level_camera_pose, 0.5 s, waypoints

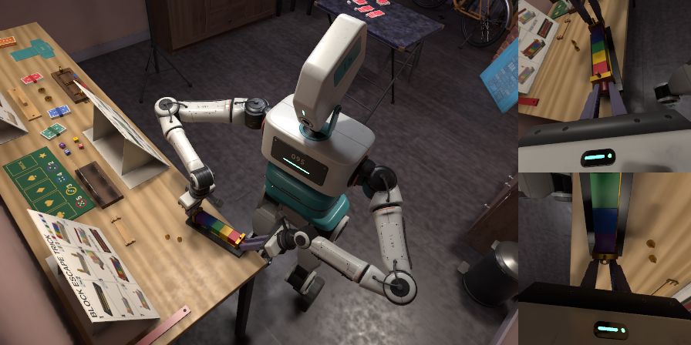R -158 1150 777, -20 96 18, -66 0 -75, 24. L 50 1151 641, -69 68 24, 53 25 81, 20. Base. Camera 1192, 6 76 65, 100 -8 0
R461788444480596518434500425024 L513788410431568524553525581020 B500500500

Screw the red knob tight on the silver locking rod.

R461787444481596518433500426000 L513788410428567521552531580001
